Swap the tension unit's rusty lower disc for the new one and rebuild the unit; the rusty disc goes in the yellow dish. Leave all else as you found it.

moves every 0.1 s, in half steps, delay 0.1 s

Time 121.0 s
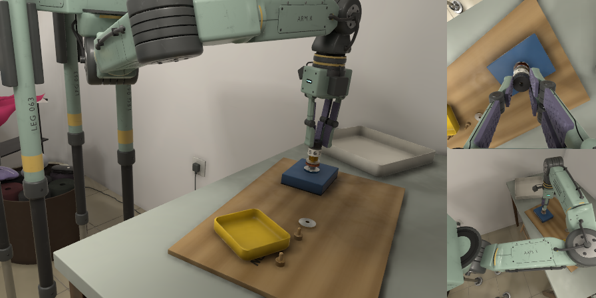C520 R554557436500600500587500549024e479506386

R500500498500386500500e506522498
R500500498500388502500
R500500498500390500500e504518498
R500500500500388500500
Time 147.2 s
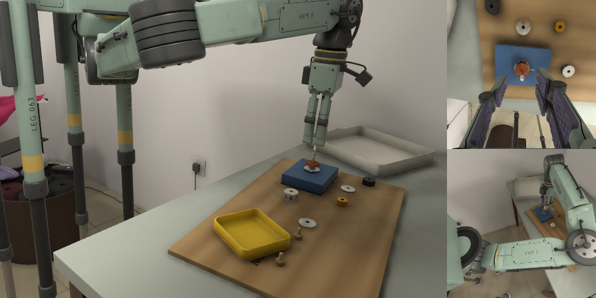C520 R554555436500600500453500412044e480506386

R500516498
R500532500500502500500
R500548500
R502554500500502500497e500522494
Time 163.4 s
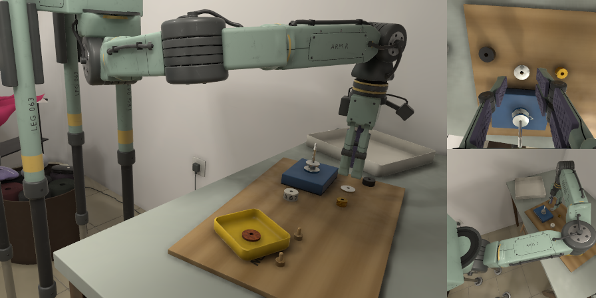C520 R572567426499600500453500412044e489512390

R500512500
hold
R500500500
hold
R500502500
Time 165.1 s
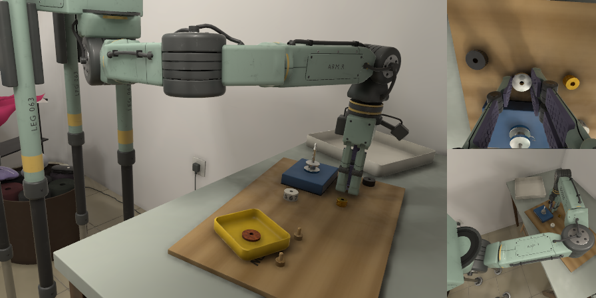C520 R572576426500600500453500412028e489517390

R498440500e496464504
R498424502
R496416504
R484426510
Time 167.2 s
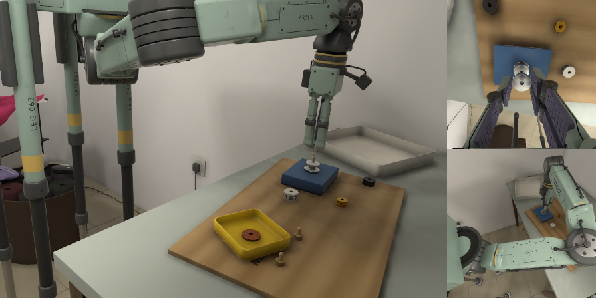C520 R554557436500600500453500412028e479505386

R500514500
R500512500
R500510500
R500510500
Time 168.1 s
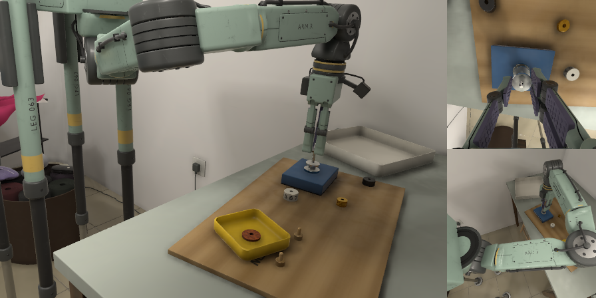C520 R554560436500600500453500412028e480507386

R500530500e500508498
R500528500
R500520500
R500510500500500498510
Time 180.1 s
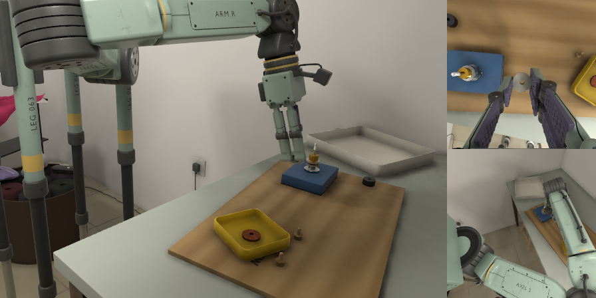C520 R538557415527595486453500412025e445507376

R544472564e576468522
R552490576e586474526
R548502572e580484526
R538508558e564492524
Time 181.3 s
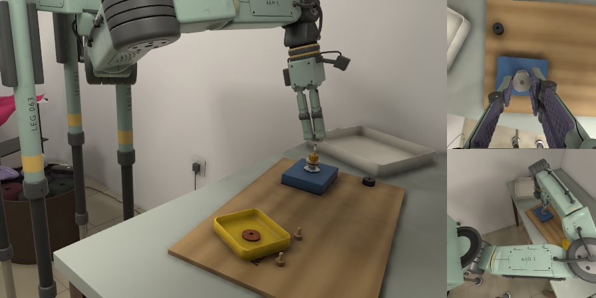C520 R553552437527595486453500412025e471500384

R500508500
R500510500
R500512500
R500514500
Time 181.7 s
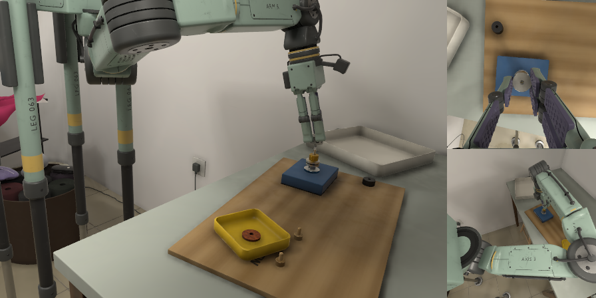C520 R553554437527595486453500412025e471501384

R500514500
R500512500
R500512500
R500512500
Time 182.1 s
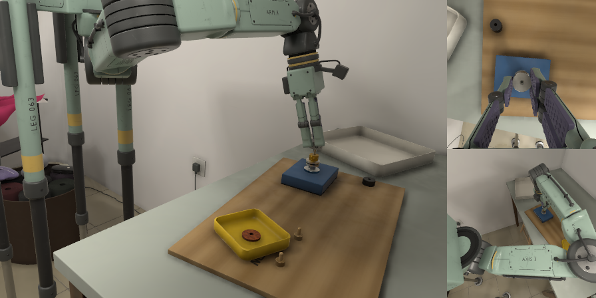C520 R553557437527595486453500412025e471502383

R500508500
R500504500
hold
hold
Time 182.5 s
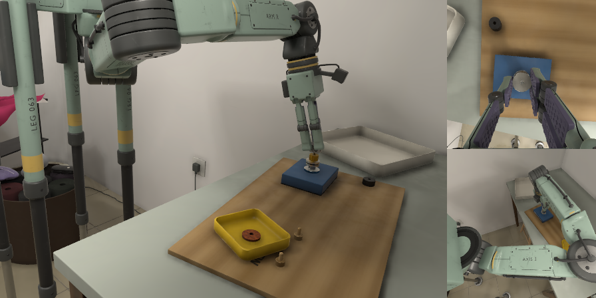C520 R553559437527595486453500412025e471503383

hold
R500506500
R500510500
R500512502
R500510502500500500510
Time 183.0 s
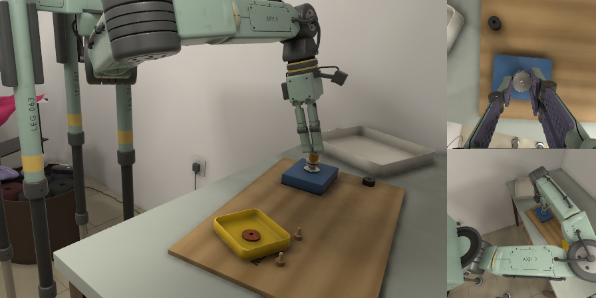C520 R553560437527595486453500412025e471504383

hold
hold
hold
hold
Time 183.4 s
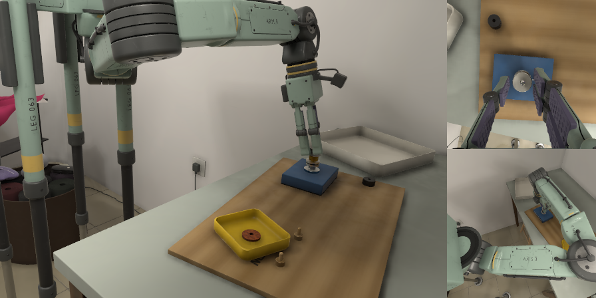C520 R553561437527595486453500412036e472504383

hold
R500490498500500500504e498486504
R498480498
R498466500
R502460500500500502500
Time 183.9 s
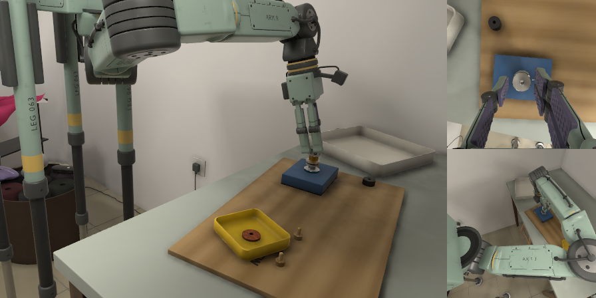C520 R553559437527595486453500412040e471502383

R516462500502500506500
R530472500504500508500
R554482498506500510500
R576490498506500510500e562502532
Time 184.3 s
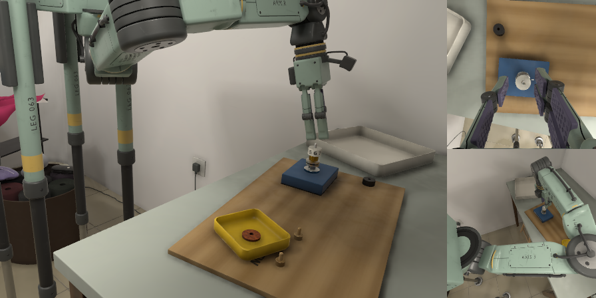C520 R556551437523596487453500412040e474500385

R590498496506500512500e572504540
R598500497506500514500e580510548
R590512497508500514500e578518550
R574528498508500512500
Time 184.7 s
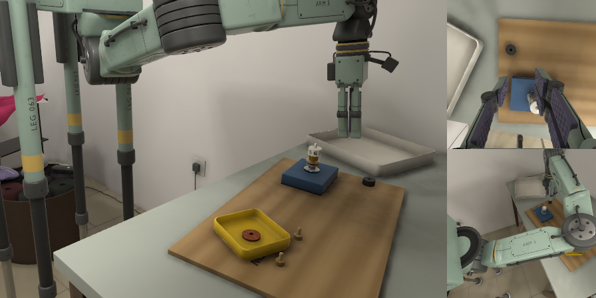C520 R574550436514599492453500412040e489501393

R554550496506500512500
R536568498506500512500
R518574498506500510500e524540512
R504566498504500506500e510528502
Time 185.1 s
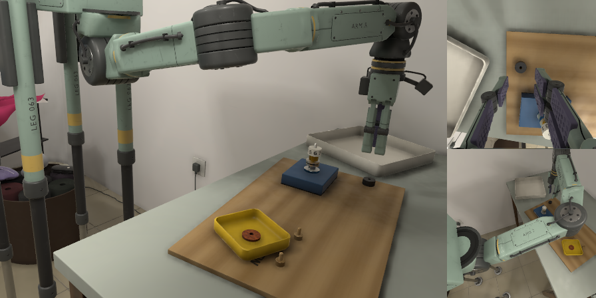C520 R586560435503600498453500412040e502509401

R500550498e502524496
R500532502500500500500
R500514502
R500504500
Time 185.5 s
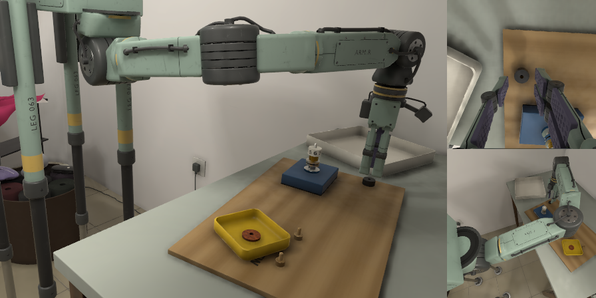C520 R587571435500600500453500412040e503514402

hold
hold
R500512500
R500524500500502500497
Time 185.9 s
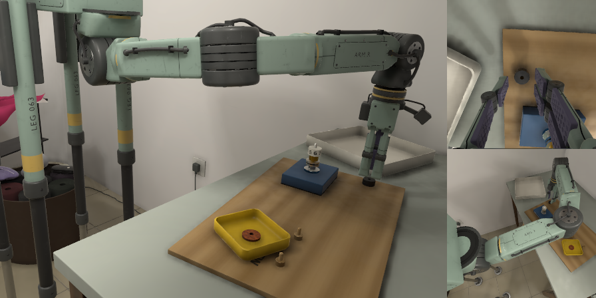C520 R587571435500600500453500412040e503515401

R500530500
R500526500500502500475
R498516500500500500500
R500506498500498500500
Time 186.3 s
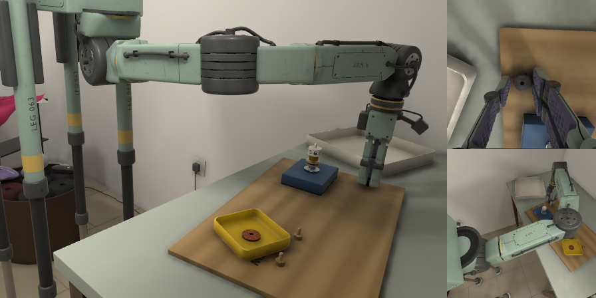C520 R587577435500600500452500412030e503518401

hold
R500500500500498500500
hold
hold
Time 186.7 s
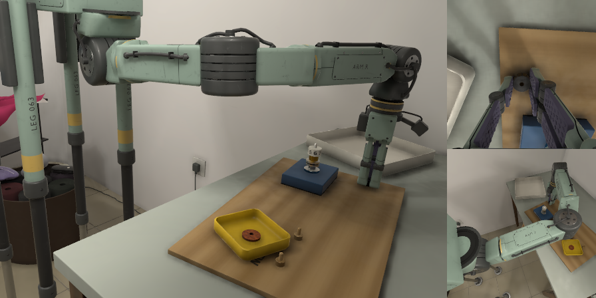C520 R587577435500600500453500412024e503518401

R500488500
R500474500
R500454500e502472506
R500438500e500460508
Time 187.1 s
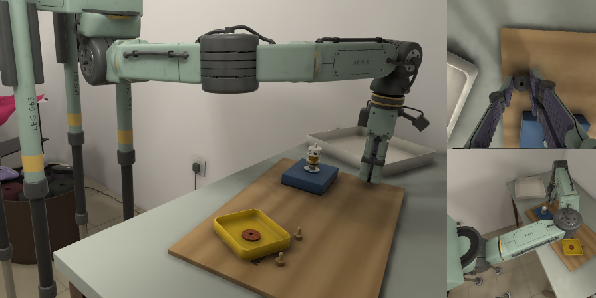C520 R587574435500600500453500412024e503517401

R498420500
R492414500
R478424502
R462446502
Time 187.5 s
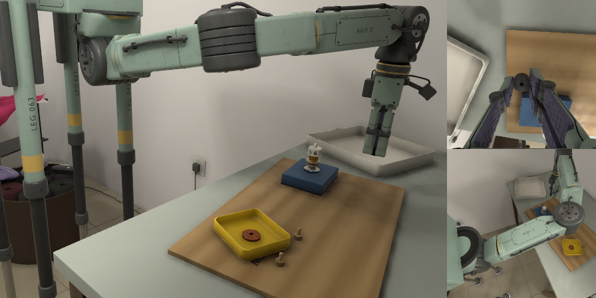C520 R586559435500600500453500412024e502509402

R438466502e458474468
R420482502500500502500e444480458
R408494501e436488452
R410500502e438496456
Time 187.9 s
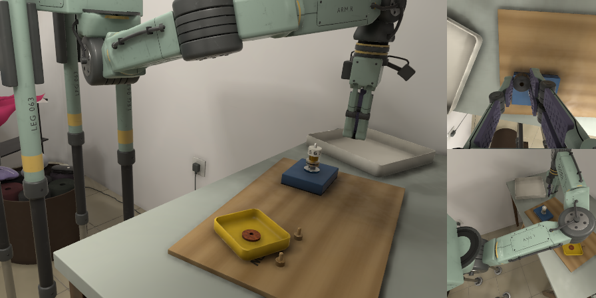C520 R572550436501600499453500412024e494503396

R418506502e444500462
R436510502e456502472
R458514502
R478516502
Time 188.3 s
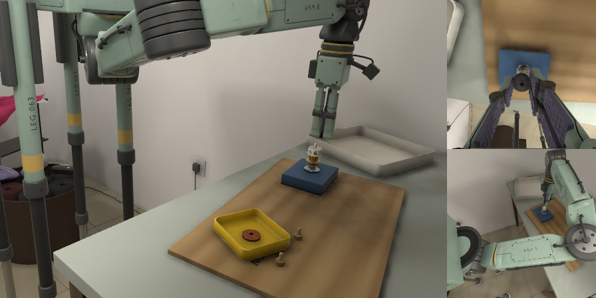C520 R556552436501600500453500412024e481503388

R492512500
hold
R498500500
hold
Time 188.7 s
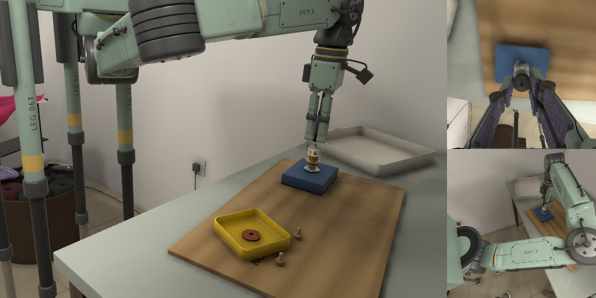C520 R554554436500600500453500412024e480504386

R500500500
R500504500
R500508500
R500512500
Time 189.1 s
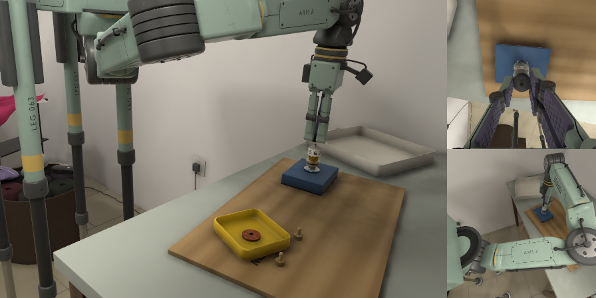C520 R554554436500600500453500412024e479504386

R500512500
R500510500
R500510500
R500512500
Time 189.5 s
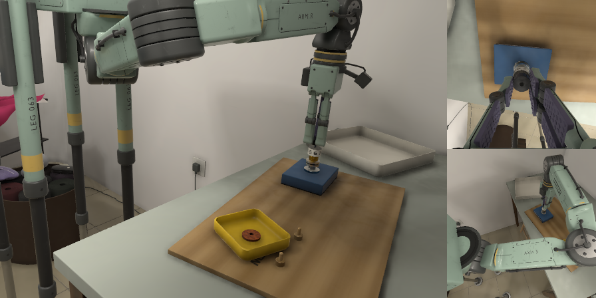C520 R554555436500600500453500412024e479505386

R500510500500508500500
R500504500500544500500e496486502
R500504500500584500500
R500504500500606500500e494472506
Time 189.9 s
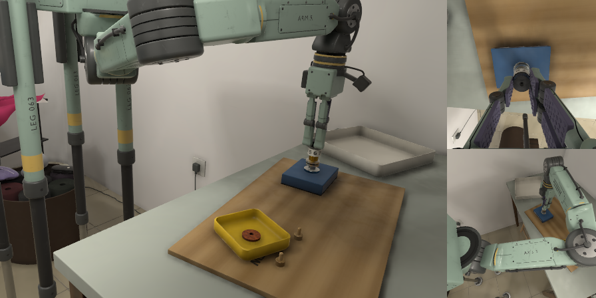C520 R554557436500600500436500423024e479505386

R500504500500612500500
R500504500500612500500e494470508
R500504500500614500500e496484504
R500504500500612500500e500500500
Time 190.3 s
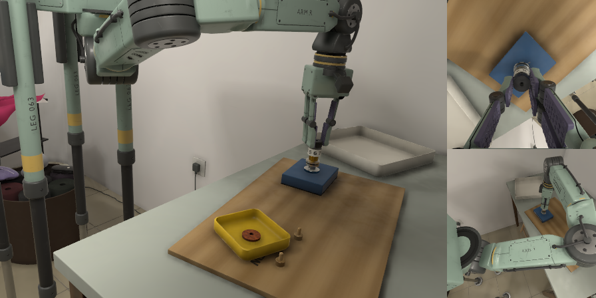C520 R554557436500600500400500494024e478499387

R500504500500610500500
R500504500500610500500e498498500
R500504500500610500500e498502498
R500504500500610500500
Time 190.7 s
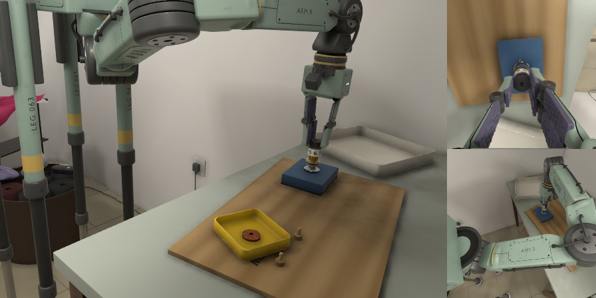C520 R554557436500600500427500568024e478498388

R500504500500612500500e500506498
R500504500500612500500
R500504500500612500500
R500504500500612500500e502506498
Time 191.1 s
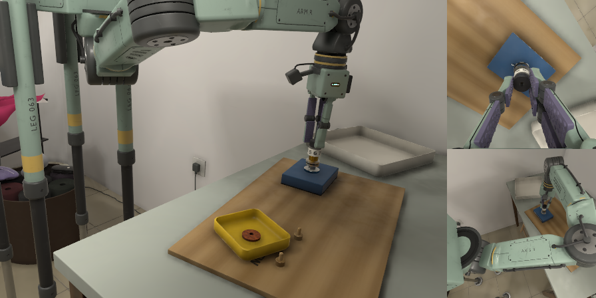C520 R554557436500600500499500600024e478498388

R500504500500610500500
R500504500500614500500e500506498
R500504500498610500500e500504498
R500504500500610500500
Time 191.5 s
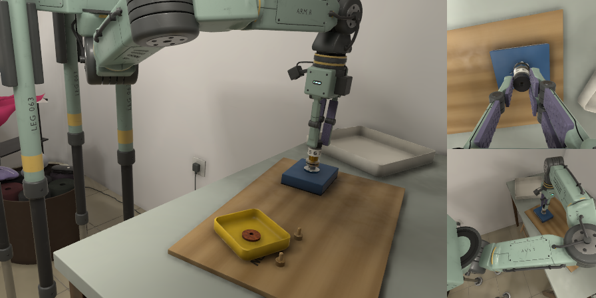C520 R554557436500600500572500570024e478498387

R500504500500610500500e500504498
R500504500498612500500
R500504500500612500500
R500504500500612500500
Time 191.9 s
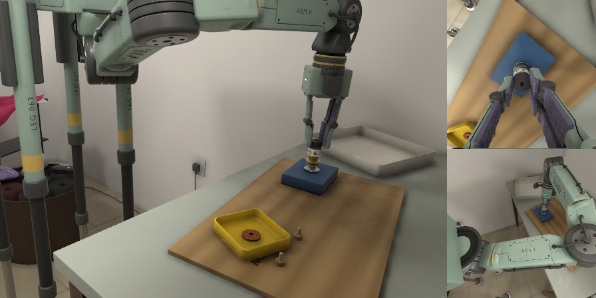C520 R554557436500600500600500497024e478498387

R500504500500604500500
R500504500500568500500
hold
hold
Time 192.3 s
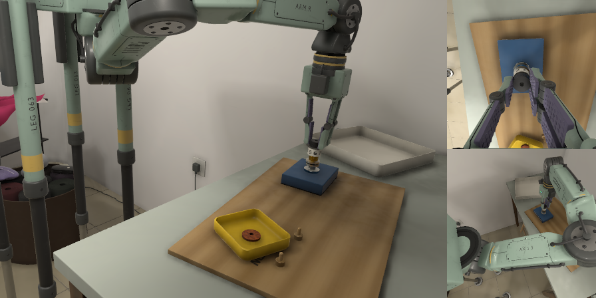C520 R554557436500600500581500441024e477494389

hold
R500502500500498500510
R500502500500488500508e500496502
R500500500500450500500
R500498500500412500500
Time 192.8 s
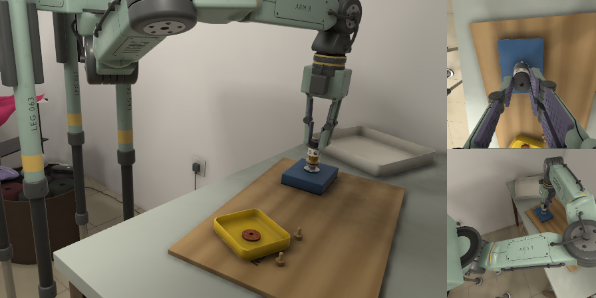C520 R554557436500600500583500444027e477494389

R500500500500394500500e506532490
R500500500500390500500
R500500500500390500500e506526494
R500500500500390500500
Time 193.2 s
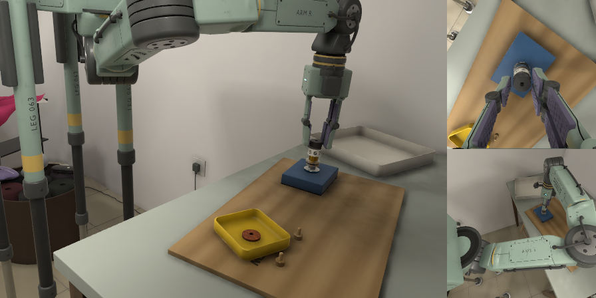C520 R554557436500600500599500513032e478500387

R500500498500390500500
R502500498500390500500e506524496
R502502500498390500500
R500500500498390500500
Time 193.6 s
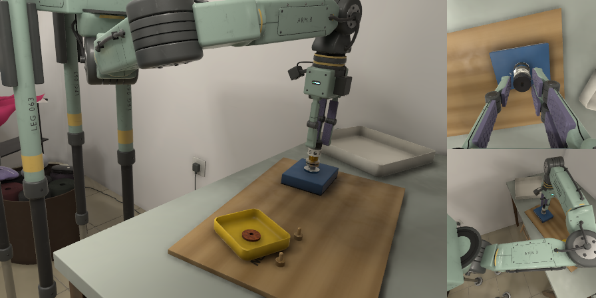C520 R554557436500600501559499581032e479506386

R500500500500392500500e506522498
R502500500500390500500
R500500500500390500500e506516500
R500500500500388500500e504510500
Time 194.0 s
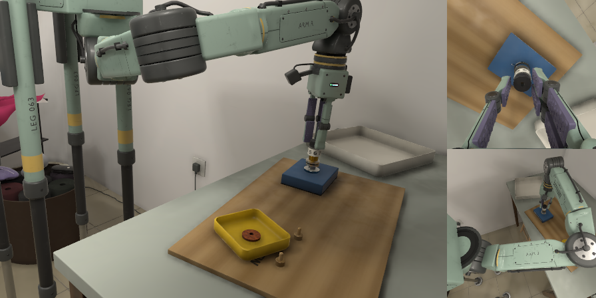C520 R554557436500600500483500598032e481511385

R500500500500388500500e498486502
R500500502500388500500
R500500500500390500500e506508502
R502502500500390500500e502504500
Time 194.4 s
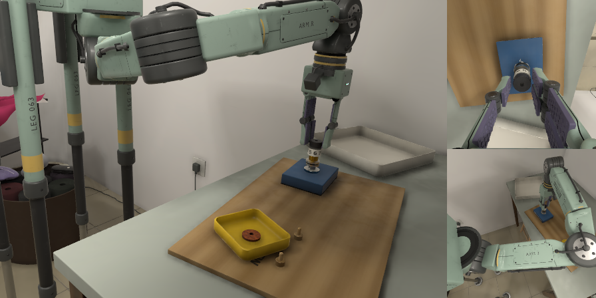C520 R554557436500600500416500554032e481512385

R500500500500388500500e498486502
R500500502500388500500e500492502
R500500500500388500500
R500500500500390500500e504510500
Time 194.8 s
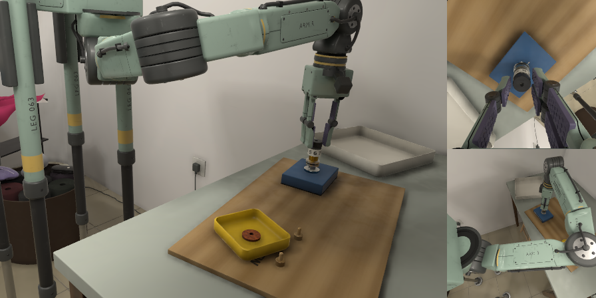C520 R554557436500600500403500476032e481511385

R500500500500390500500e496486500
R498500502500390500500e496488500
R498500502500388500500
R500500500500388500500e504522498
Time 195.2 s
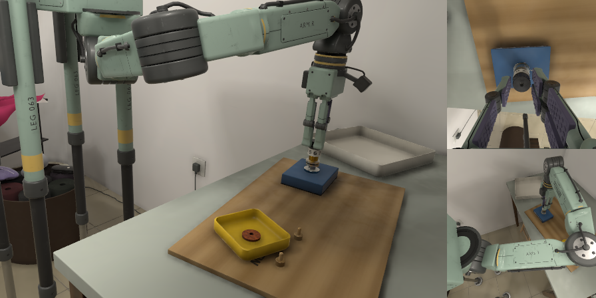C520 R554557436500600500450500413032e481511385

R500500500500388500500e506518500
R500500500500398500481
R500500500500432500500e502510500
R500502498500478500500
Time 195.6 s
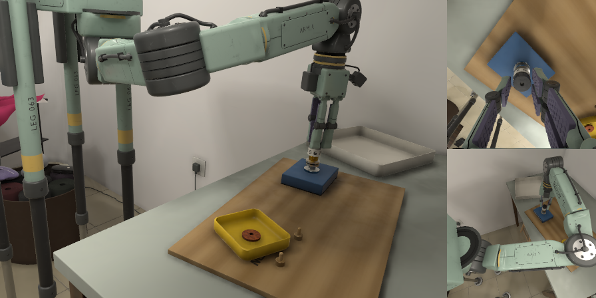C520 R554557436500600500528500404031e482516385

R500500498500538500500
R500500500500586500500e496484500
R500500500500608500500
R500500500500612500500e496478502
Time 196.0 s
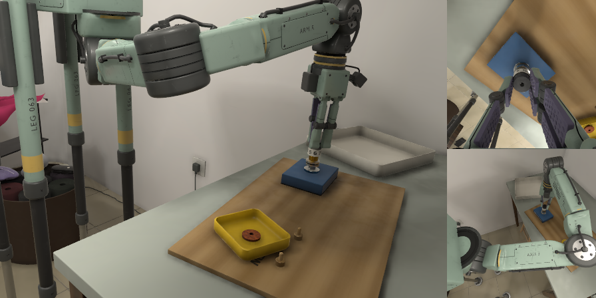C520 R554557436500600500510500400024e482514385

R500500500500614500500
R500500500500612500500e494476502
R500500500500612500500
R500500500500610500500e492474502
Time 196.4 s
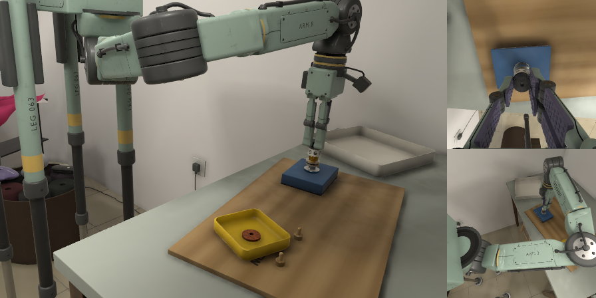C520 R554557436500600500433500426024e481510385

R500500500500612500500
R500500500500612500500e494472504
R500500500500610500500
R500500500500612500500e492468506
